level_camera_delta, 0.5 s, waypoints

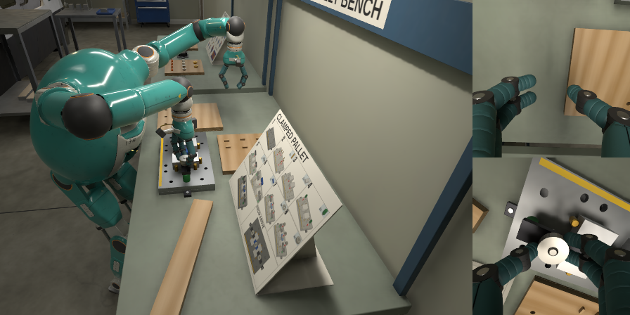R -146 571 825, 0 100 0, -60 0 80, 27, tips 0 -22 145, 12 22 146, -12 22 146. L 2 487 1264, -1 100 0, -98 -1 -18, 36, tips 0 28 146, 12 -26 146, -12 -26 147. Base. Camera 663, 2 56 83, 100 -3 0

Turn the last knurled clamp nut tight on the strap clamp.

R498500499500633501485t500519493i500486496m500486496 L500500500500500500501t500500500i500500500m500500500 B500500500
